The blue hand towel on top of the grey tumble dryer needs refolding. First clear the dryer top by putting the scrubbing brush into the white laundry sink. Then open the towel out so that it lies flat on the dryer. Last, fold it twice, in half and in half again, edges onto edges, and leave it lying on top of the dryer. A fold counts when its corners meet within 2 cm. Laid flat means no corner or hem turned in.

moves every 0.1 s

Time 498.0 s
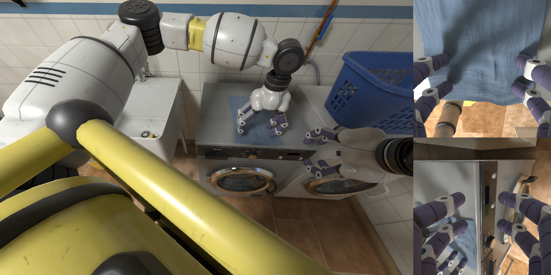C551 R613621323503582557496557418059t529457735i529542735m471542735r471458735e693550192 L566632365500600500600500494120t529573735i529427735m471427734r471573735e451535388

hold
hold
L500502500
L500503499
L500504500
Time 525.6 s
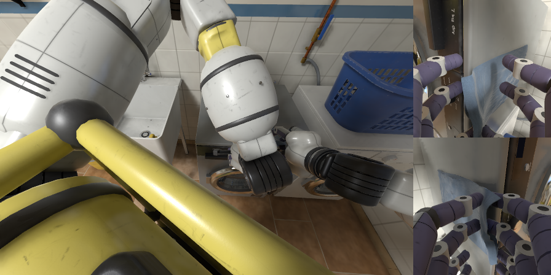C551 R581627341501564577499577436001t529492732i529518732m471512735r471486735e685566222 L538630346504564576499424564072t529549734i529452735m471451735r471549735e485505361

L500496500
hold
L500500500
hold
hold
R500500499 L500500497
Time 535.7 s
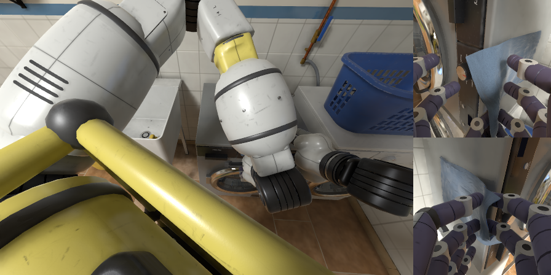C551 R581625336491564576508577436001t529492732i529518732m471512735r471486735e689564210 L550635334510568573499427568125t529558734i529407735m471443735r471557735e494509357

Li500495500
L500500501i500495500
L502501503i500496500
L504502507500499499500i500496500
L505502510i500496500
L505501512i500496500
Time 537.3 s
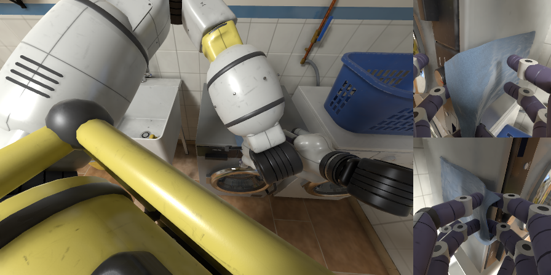C551 R581625336491564576508577436001t529492732i529518732m471512735r471486735e689564210 L551633349511568573497427568143t529558734i529388735m471443735r471557735e483507363

R500504500 L492494499501500501500e497494499
R500504500 L491495500501500502500
R500504500 L490496500501500502500
R500505500 L490496499501499502500
R500506500 L490497499502499502500
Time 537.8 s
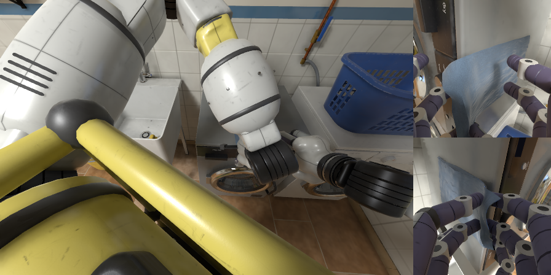C551 R581627336491564576508577436001t529492732i529518732m471512735r471486735e689566210 L546630348509567573499426568143t529558734i529388735m471443735r471557735e481504363

R500506500e500502500 L490497499502500502500
R500506500e500501500 L490498499502500502500
R500505500e501502499 L490498499502499502500
R500507499e500505500 L491499498502499502500
R500504500e500503500 L493497499
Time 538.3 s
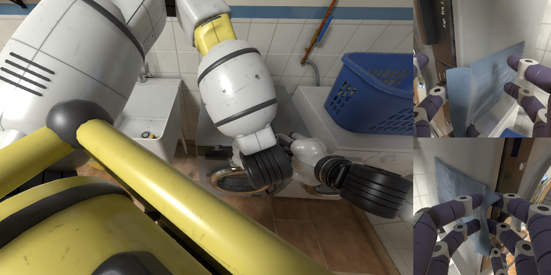C551 R581630336490564576508577436001t529492732i529518732m471512735r471486735e689568210 L540628348507565576502424565143t529558734i529388735m471443735r471557735e482503362

hold
R500501500 L498500500500500501500
L500501500
hold
hold
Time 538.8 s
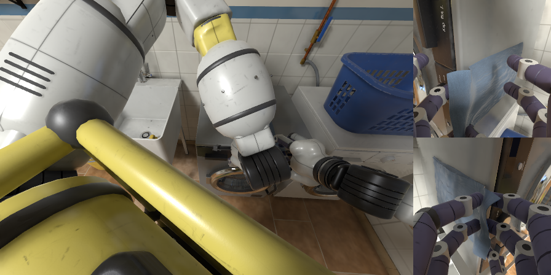C551 R581632336490564576508577436001t529492732i529518732m471512735r471486735e689569210 L539628348506564576502424564143t529558734i529388735m471443735r471557735e482503362

hold
L498500500
L496499499500499501500
L495498498
L495499498500500501500
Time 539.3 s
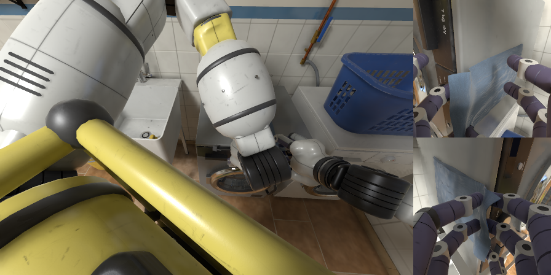C551 R581632336491564576508577436001t529492732i529518732m471512735r471486735e689569210 L538628347505565576503424564143t529558734i529388735m471443735r471557735e482502362

L494499498501500501500
L495499499501500501500
L498500499500500501500
L499500500
hold
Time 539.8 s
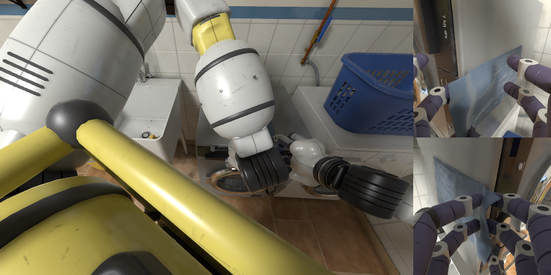C551 R581632336491564576508577436001t529492732i529518732m471512735r471486735e689569210 L536628346505564576504423564143t529558734i529388735m471443735r471557735e482502361

hold
hold
Li500505501
Li500515504
Li500515504
Li500515504
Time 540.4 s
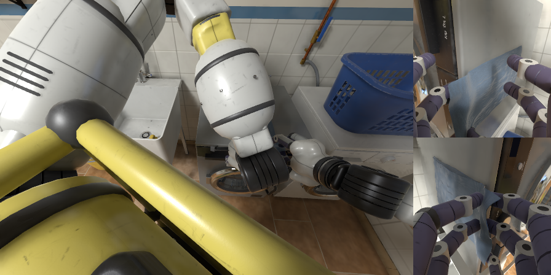C551 R581632336491564576508577436001t529492732i529518732m471512735r471486735e689569210 L536628347504564577504423564130t529558734i529402738m471443735r471557735e482502361

Li500515503
Li500515502
Li500512501
Li500508500
Li500507500
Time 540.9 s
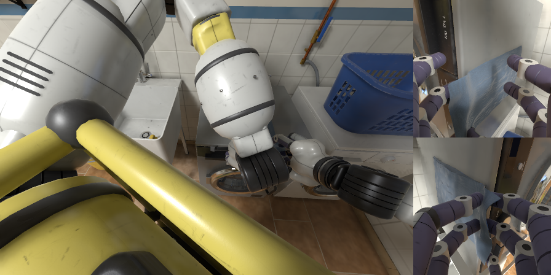C551 R581632336491564576508577436001t529492732i529518732m471512735r471486735e689569210 L536628347504564577504423564112t529558734i529420741m471443735r471557735e482502361

Li500506500
Li500506499
Li500505499
Li500504499
Li500505499
Li500505499
Li500505499
Li500504499
Li500504499
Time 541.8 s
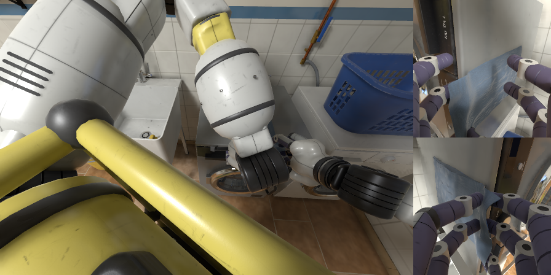C551 R581632336491564576508577436001t529492732i529518732m471512735r471486735e689569210 L536628347504564576504423564097t529558734i529435738m471443735r471557735e482502361

Li500504498
Lt500494500i500500496m500506500r500494500
L500501499t500488500i500511497m500512500r500488500
Lt500488500i500512498m500512500r500488500
L500502498t500488500i500512500m500512500r500487500
L500502498t500488500i500512500m500512500r500487500
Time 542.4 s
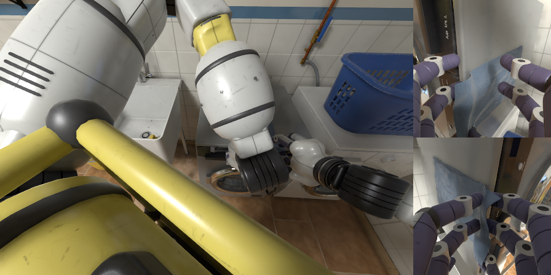C551 R581632336491564576508577436001t529492732i529518732m471512735r471486735e689569210 L536628346504564576504423564069t529543734i529448735m471456735r471543735e482502361

L500502498t500488500i500512500m500512500r500488500
L500501498t500495500i500512500m500506500r500494500
L500501498t500496500i500512500m500505500r500496500
L500501498i500503499m500504499r500495499
L500502498t500491497i500508497m500513496r500487496
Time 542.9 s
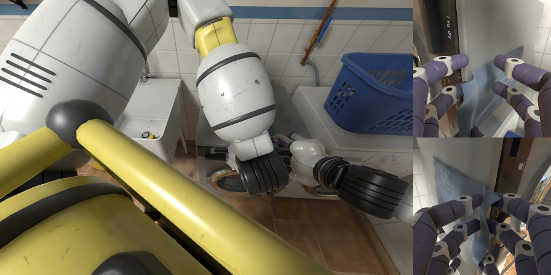C551 R581632336491564576508577436001t529492732i529518732m471512735r471486735e689569210 L536629345505564577504423564044t529533734i529463734m471467734r471532734e484503361

L500502498t500499499i500503499m500503499r500497499
L500502499t500501501i500504501m500498501r500503501
L500502499
L500502498t500502501
L500501498
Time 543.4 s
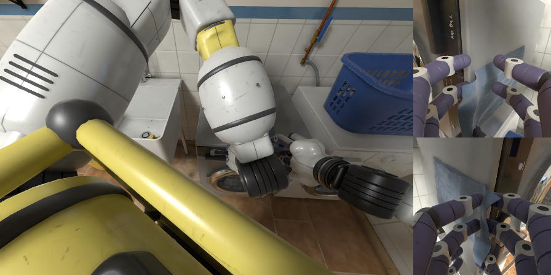C551 R581632336491564576508577436001t529492732i529518732m471512735r471486735e689569210 L536630344505564577504423564040t529532735i529467735m471468735r471532735e485504360

L500501498
L499502498
L499502498
L500502498
hold
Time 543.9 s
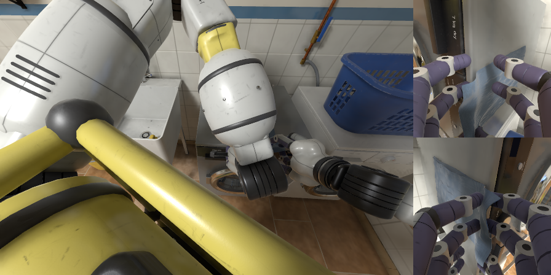C551 R581632336491564576508577436001t529492732i529518732m471512735r471486735e689569210 L536631343505564577504423564040t529533734i529467735m471467735r471532735e486505360

L500501498
hold
L500501499
hold
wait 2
L500500499t500495500i500505500m500505500r500495500
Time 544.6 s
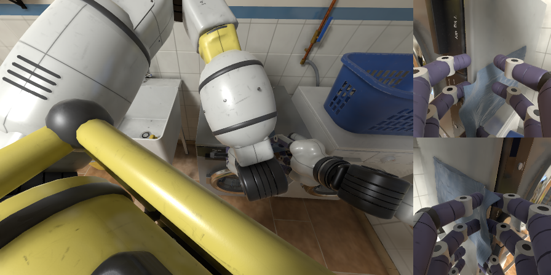C551 R581632336491564576508577436001t529492732i529518732m471512735r471486735e689569210 L535631342504564577504423564040t529533734i529467735m471467735r471532735e487505360

L500501499
L500501498t500495500i500505500m500505500r500495500
L500501498t500495500i500505500m500505500r500495500e502498496
L500501498t500495500i500505500m500505500r500495500
L500501498t500495500i500505500m500505500r500495500
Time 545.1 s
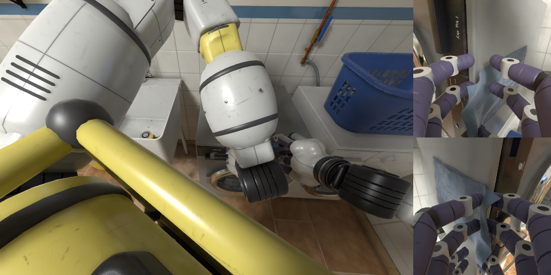C551 R581631336491564576508577436001t529492732i529518732m471512735r471486735e689568211 L535631342505564577504423564024t529525734i529475735m471474735r471525735e488504359

L500501499t500495500i500505500m500505500r500495500
L500501499t500495500i500505500m500505500r500495500
L500501498t500495500i500505500m500505500r500495500
L500501498t500495500i500505500m500505500r500495500
L500501498t500495500i500505500m500505500r500495500
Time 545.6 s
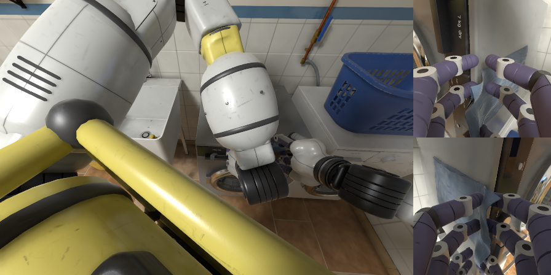C551 R581631336491564576508577436001t529492732i529518732m471512735r471486735e689568210 L536632341505564577504423564009t529517734i529482735m471481735r471518735e489505358

L500501498t500495500i500505500m500506500r500495500
L500502498t500495500i500505500m500506500r500494500
Lt500495500i500505500m500506500r500494500
L499501499t500495500i500505500m500506500r500494500
L500501498t500495500i500506500m500507499r500493499
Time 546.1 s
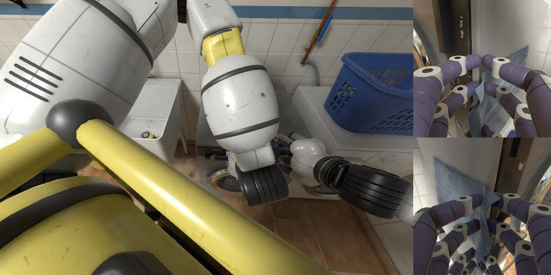C551 R581631336491564576508577436001t529492732i529518732m471512735r471486735e689568210 L535633340504564577504423564000t529510735i529487735m471486736r471513736e490506358

Lt500495499i500507499m500504498r500496498
Lt500497499i500504498m500506497r500494497
Lt500491496i500513494m500516494r500485494
Lt500483492i500525488m500528488r500473488
Lt500475487i500537481m500539480r500461480
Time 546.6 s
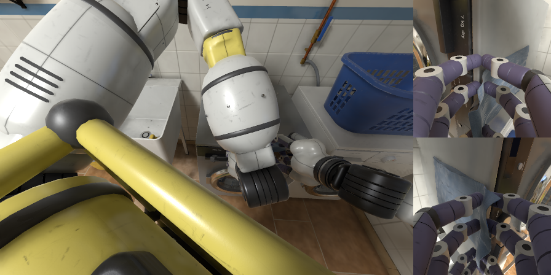C551 R581631336491564576508577436001t529492732i529518732m471512735r471486735e689568210 L536633339504564577504423564000t529508735i529489735m471487736r471513736e490506358

Lt500474486i500539479m500541478r500458478
Li500538479
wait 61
R500496503498500500500 L499495503498500500500
R500490507496501500500 L499489507496500500500
R499483512493503499500 L499482513493500500500
R500479516491504499500 L500477517491500501500
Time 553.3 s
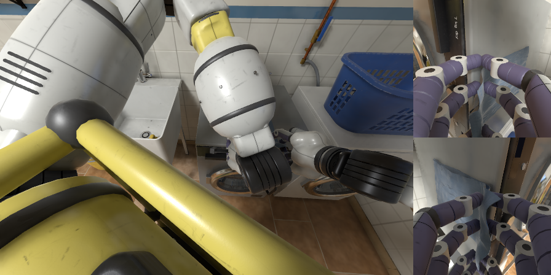C551 R581626339493569572506572431001t529492732i529518732m471512735r471486735e687563215 L535627343504570572504428570000t529508735i529489735m471487736r471513736e481503362

R500475520490504499500e484460531 L500474520490501500500
R500475521489504499500 L499474522489501500500e438489521
R500476521489504499500 L498475523489500500500e441492519
R501477522489504499500 L501475524489500500500
R501480524490503499500 L501478525489500500500r500459478
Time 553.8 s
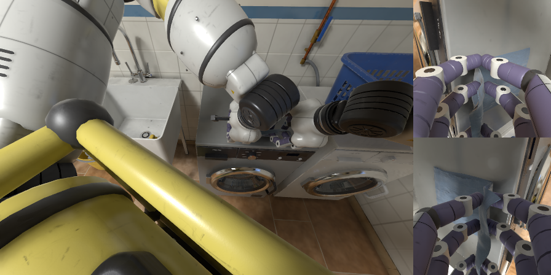C551 R581614350498583556502556417001t529492732i529518732m471512735r471486735e679545231 L535614354503584555506445583000t529508735i529489735m471487736r471513736e449498374

R500480526490502499500 L500479527489500500500
R500481527491502499500 L499480528490500500500
R501482528492503499500 L500481530490500500500
R501484530492502500500 L500483532490500500500
R500486531492502500500 L500486533490499500500e471510507
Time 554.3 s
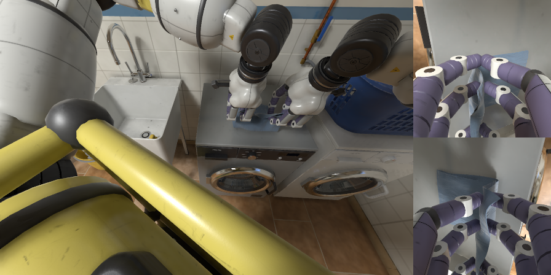C551 R582605364499592539499539408001t529492732i529518732m471512736r471487735e667536246 L535604369502594535507465593000t529508735i529489735m471487736r471513736e427504380

R501490532493502499500 L501489533490499500500
R501493534493502499500 L501491535490500500500
R502498535494502499500 L501497537490500500500
R502502534495502499500 L501501537491500499500
R502506533495501499500 L501506535492500499500
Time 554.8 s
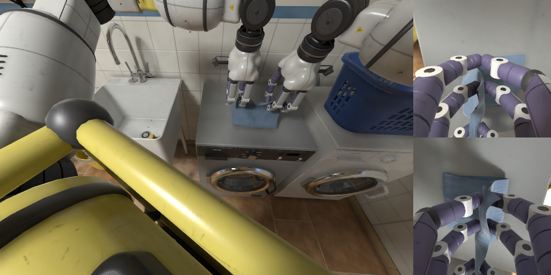C551 R582603382499597524496524403001t529492732i529518732m471512736r471487735e650534263 L536602387501599514507486599000t529508735i529489735m471487736r471513736e418513385

R502509532496501499500 L501509534492500500500
R502513532497501499500 L501513534492500500500e502515506
R502517530498501498500 L502517532493499500500
R502518527498501498500 L502518529494499500500
R501519526499501499500 L501519526494500500500
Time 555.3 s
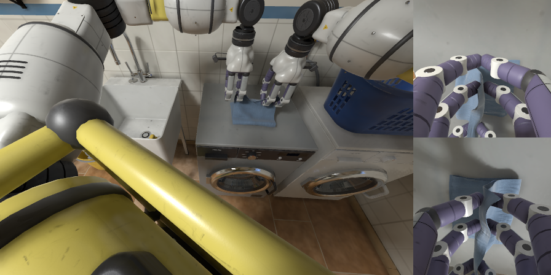C551 R583611397499599514496514401001t529492732i529518732m471512736r471487735e633539277 L537610404499600497506503600000t529508735i529489735m471487736r471513736e420523389

R502517521500501499500 L501517521496500499500
R502511513501500498500 L500511513498500499500
R501503505 L500503505
L500500501
hold
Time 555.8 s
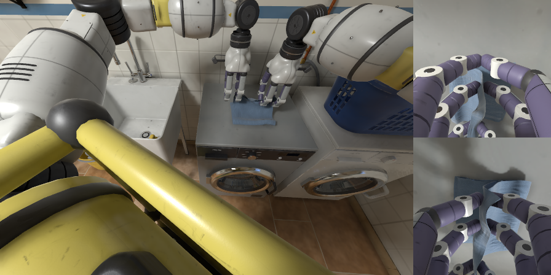C551 R583615402500599514496514401001t529492732i529518732m471512736r471487735e625542281 L537614409500600493507507600000t529508735i529489735m471487736r471513736e422528390

hold
hold
hold
hold
hold
hold
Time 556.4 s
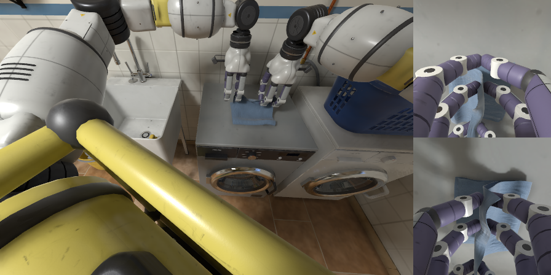C551 R583615402500599514496514401001t529492732i529518732m471512736r471487735e626542281 L537614409500600493507507600000t529508735i529489735m471487736r471513736e421527390

hold
hold
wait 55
R501503503 L500503503498500500500
R501505506 L501506507496500501500
R501509508499501500500 L501509511494500501500
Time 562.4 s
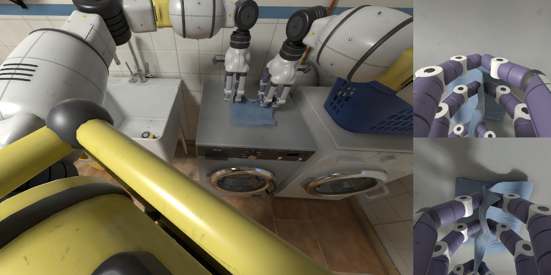C551 R583616403500599514496514401001t529492732i529518732m471512736r471487735e625543282 L537615410499600491507509599000t529508735i529489735m471487736r471513736e423529390

R502510509 L501511513493499501500
R502511510 L500511513493499500500
R502510510500500499500 L500512513494500500500
R502511509 L501512513495500500500
R501510507 L500513510495500500500
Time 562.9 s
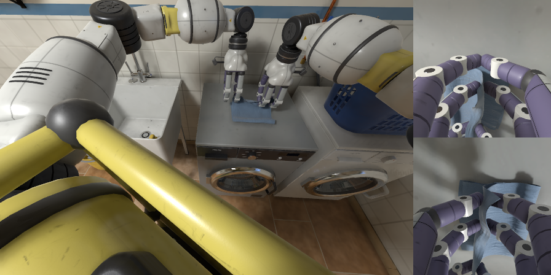C551 R584622408500599512495512401001t529492732i529518732m471512736r471487735e618546285 L537621416498597477506523597000t529508735i529489735m471487736r471513736e429536392

R501511505 L500512508496500500500
R501512505 L500513507496500501500
R501512505 L500513507497500501500
R501511504 L500513506497500500500
R500509503 L500511506497500500500
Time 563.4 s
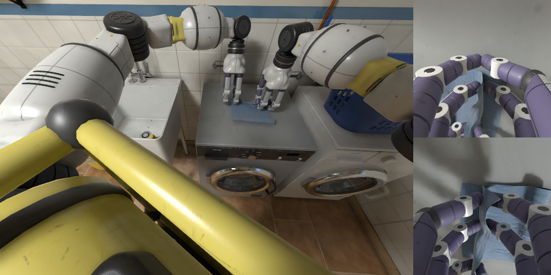C551 R585628411501599512495512401001t529492732i529518732m471512736r471487735e616550287 L537628420498595468506532595000t529508735i529489735m471487736r471513736e434543393

R500507503 L500508505498500500500
R501504502 L500505502
hold
hold
hold
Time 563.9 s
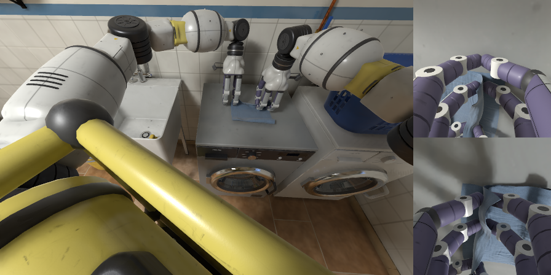C551 R585630412501599513495513401001t529492732i529518732m471512736r471487735e615551287 L537630421498594466506534594000t529508735i529489735m471487736r471513736e436545393

hold
hold
hold
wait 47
R500501498r500538480 L500500500
R500499497t500509494i500481491m500474485r500526486 L500500499502499500500t500486491i500525486m500529484r500472485
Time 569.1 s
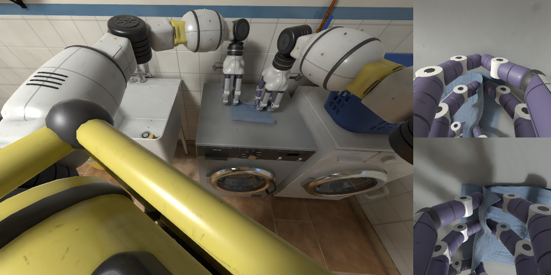C551 R585629411501599513495513401001t529492732i529518732m471512736r471487735e616551287 L537630421498594467506533594000t529508735i529489735m471487736r471513736e435544393

R500498498t500489500i500501499m500501495r500500496 L500498499504500500500t500509497i500498495m500501494r500500494
R500498500501499500500t500473502i500517502m500522498r500479499 L500497500506500500500t500518499i500476499m500479498r500522498
R500498503502499500500t500471503i500522503m500526500r500474501 L500498502507500500500t500526501i500472501m500474499r500527500
R501498504503500500500m500525502r500474502 L500499503507500500500t500522503i500476503m500474502r500526503
R500498505504500500500t500493500i500508501m500511501r500489501 L500498505508500499500t500513501m500489501r500511501
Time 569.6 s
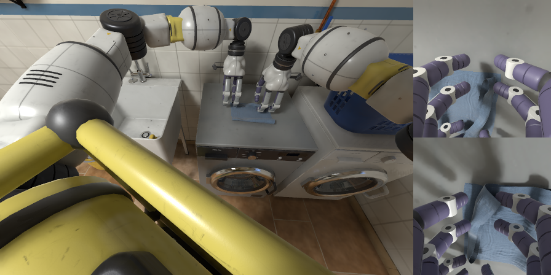C551 R585628412501599517496517401050t529462734i529537734m471538734r471462734e618550286 L537629422498598479506521598046t529535735i529464734m471462734r471538735e432541393

R501499505504500500500t500499500m500502500 L500498505508500499500r500502500e490487498
R501499507504500500500t500501500r500501500 L500499506508500499500t500501500m500501500e493490499
R500498510504500500500 L501498508508500500500e493492498
R500499511504500500500 L501499508508500499500e495493499
R500499511504500500500 L501498509508500499500
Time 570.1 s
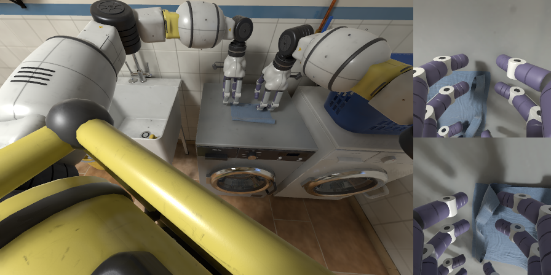C551 R585628417501597523496523403050t529462734i529538734m471538734r471462734e619550285 L538629427499600494506506600050t529538735i529462735m471462734r471538734e428536392

R501498511504500500500 L500498509507500499500
R501498511504500500500 L500499510505500500500
R500499511504500500500 L500500510504500500500
R500499510504500500500 L501500510504500499500
R501498510505500499500 L501499510505500499500
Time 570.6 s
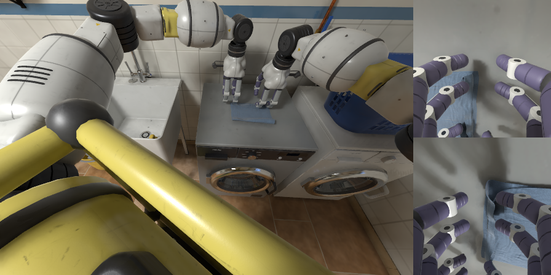C551 R585627424501596530496530405050t529462734i529538734m471538734r471462734e618551286 L538628433500600503506497600049t529538735i529462735m471462734r471538734e427534391

R501497510505500499500 L501499509505500500500
R501498510504500500500 L501499509505500500500
R500498509504500500500 L500499508505500500500
R500495505 L499496506
R501491501 L500491502
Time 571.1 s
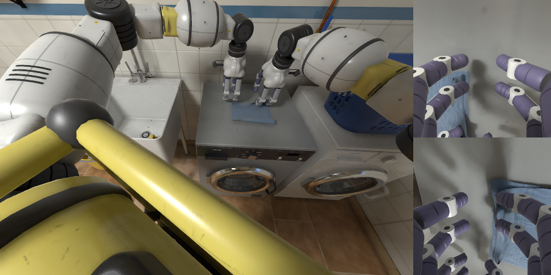C551 R586624428502594535496535406050t529462734i529538734m471538734r471462734e618550286 L538627437500599510506490599049t529538735i529462735m471462734r471538734e427532391

R501483500501500500500 L500483502
R500476500 L500476502
R500471500 L500471503
R499470500 L501470503
R499471500 L501471503500500500500
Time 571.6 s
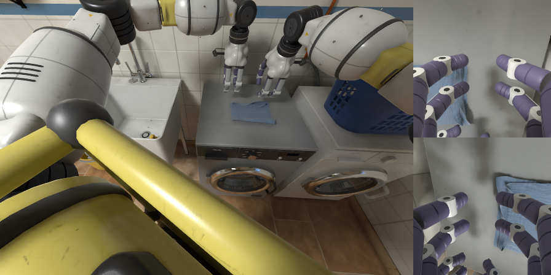C551 R586611428502593536496536407050t529462734i529538734m471538734r471462734e618544285 L538613438500599510506490599049t529538735i529462735m471462734r471538734e427527390

R500474500 L500475503e503487496
R500482500501500500500 L500481502
R500489500 L501488501
R500495500 L501496501
L500499501
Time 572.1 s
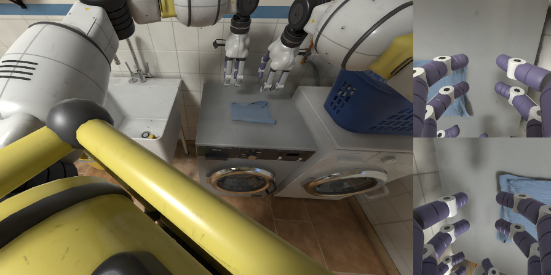C551 R586603428502593537496537407050t529462734i529538734m471538734r471462734e617539285 L538605439500599510506490599049t529538735i529462735m471462734r471538734e428523388

hold
hold
R502500498 L501500498500502500500t500506500i500494500m500494500r500505500
R504500496499500500500 L503501496500504500500t500518500i500482500m500483500r500517500
R508499493498501500500 L505502492499507501500t500529500i500471500m500471500r500529500
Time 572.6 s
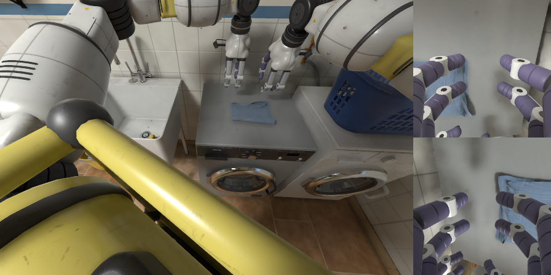C551 R587603427502593536496536407050t529462734i529538734m471538734r471462734e618539284 L539606438501599510510490599071t529549735i529452735m471452735r471548735e428523389

R511498490497501501500 L507503488498511501500t500528500i500471500m500471500r500529500
R513498487497500501500 L509503485498514502500r500520500
R515498485497500500500 L510503483498516502500
R516498484496500500500 L511503481498517501500
R516498484496500501500 L511503481498517501500t500501500
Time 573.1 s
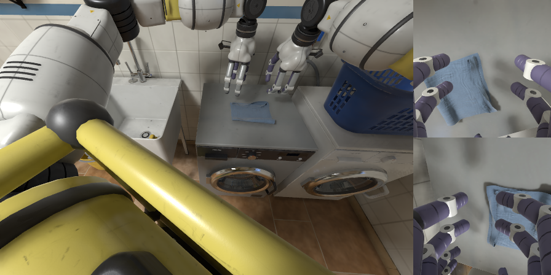C551 R594602419502595531495531405050t529462734i529538734m471538734r471462734e625538281 L544607429500600507539493592118t529572735i529428735m471428735r471572735e431525389

R515498485496500501500 L511503483498516501500
R516498484496501500500 L511503482497516501500
R516497484496501500500 L511504481497517501500
R516497484496500500500 L511504482498517501500
R516498484495500501500 L511504482498517500500
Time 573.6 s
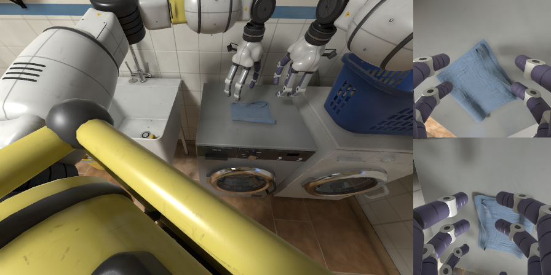C551 R603601410502597525494525403050t529462734i529538734m471538734r471462734e632537276 L550609419500600503567497574119t529572735i529428735m471427735r471573735e435527389

R515499484495501501500 L511503483497516500500e508501499
R513499483496501500500 L511504485498516500500
R512498482496500500500 L512505485498517500500
R511498481495500500500 L511506487499516500500
R509500480495500500500 L511508489499516500500
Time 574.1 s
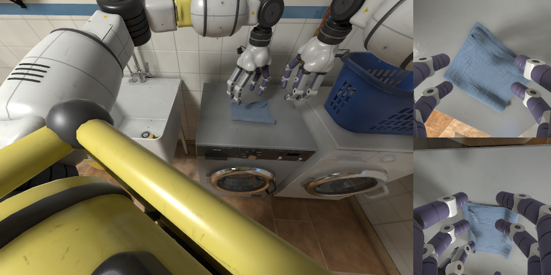C551 R610600400501598519493519402050t529462734i529538734m471538734r471462734e639535272 L556612411500600501587500549119t529573735i529428735m471427735r471573735e440528389

R508501479495500500500 L511510489499517500500
R506500479495500501500 L512509490500517500500
R506500479495500501500 L511508491500517500500
R506500479495500501500 L511508491500516500500
R506500479495500500500 L511510490500516500500
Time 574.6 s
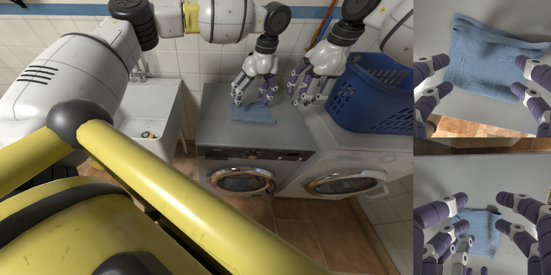C551 R613600388501599512493512401050t529462734i529538734m471538734r471462734e646535267 L562617405500600500598500518119t529573735i529428735m471427735r471573735e445532389

R506500479495500500500 L511510490500516500500
R505500479495500501500 L511510491500516499500
R506500480495500501500 L509512493500514499500
R503501484e507496493 L506518495500509500500
R501501488 L502520498500503500500
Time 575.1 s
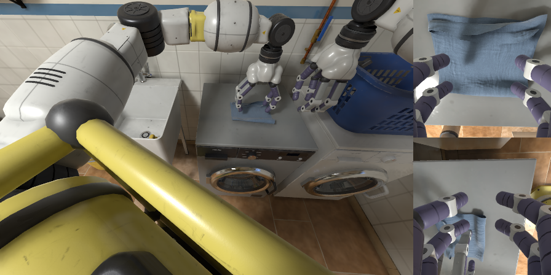C551 R616601377501600506493506400050t529462734i529538734m471538734r471462734e651534262 L567624401500600500600500494119t529573735i529428735m471427735r471573735e450536389

R500500490 L501520499
R500500492 L500517500
R499500494 L500515500
R500500496 L500511500
L500506500e499499500
